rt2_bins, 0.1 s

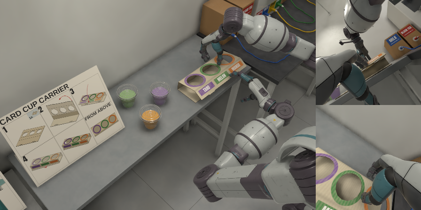R 805 -108 925, -27 -4 -96, 95 15 -27, 58, tips 22 22 153, 30 98 154, 5 102 154. L 637 -139 856, 81 12 -57, -56 -6 -82, 119, tips 21 14 152, 30 -130 153, 6 -131 154. Base. Camera -16 805 1982, 53 -38 -76, -58 -82 0

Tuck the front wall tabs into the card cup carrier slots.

0 128 128 128 128 128 128 78 128 126 128 128 128 128 128 128 128 130 128 126 128 128 128 1 128 128 128 128 128 128 128 128 128 128 128 128
